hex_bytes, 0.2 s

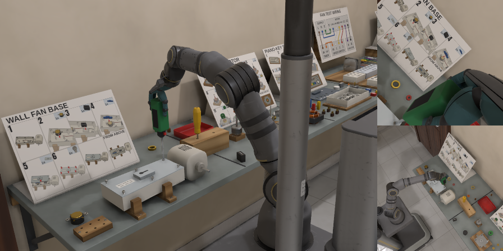R -118 446 1290, 1 100 -2, -68 2 73, 36, tips 12 14 104, 18 63 105, 3 63 105. Base. Camera 703, -2 36 93, 100 5 0

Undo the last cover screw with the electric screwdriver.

7F68087EC800800800BC4800800800800800800800800800800800800
